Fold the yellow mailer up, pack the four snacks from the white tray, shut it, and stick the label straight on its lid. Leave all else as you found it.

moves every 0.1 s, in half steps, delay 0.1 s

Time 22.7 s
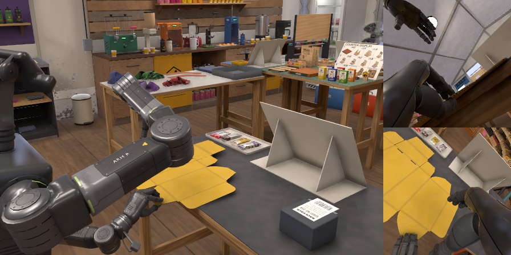C519 R468606527500600500578500562096t515488623i521606624m504606625r487607622l472604602e486575443 L467661523562525575479597485004t516469623i520451625m504450623r487450621l472448609e356675508

Lt499510501i501474496m500485502r500482500l500484500
Lt500503501i500486499m500490502r501491499l500490500
Lt500497501i500498502r501498499l500496500
hold
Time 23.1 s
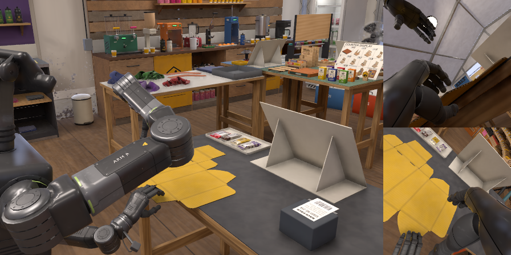C519 R468606527500600500578500562096t515488623i521606624m504606625r487607622l472604602e486575443 L467662523561525575479597485036t515480624i521425623m504433625r487431622l472430609e356675508

Li500505501
hold
Lt500499500
hold
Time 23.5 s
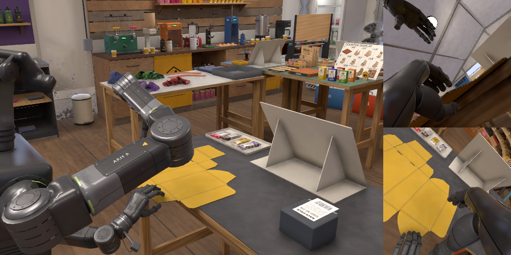C519 R468606527500600500578500562096t515488623i521606624m504606625r487607622l472604602e486575443 L467661523561525575479597485030t515476625i521431625m503431625r488430621l472428610e356675508

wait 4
R515502485500484500500t500502501i500499500m500499500r500498500l500499501 L473492472e482502497
R530508471502468500500t500507502i500496501m500498500 L449488448e464506487
R540510463502462500500t500503501i500499501 L452482450500502500500
R537508464502462500500t500499500 L470474474498502500500
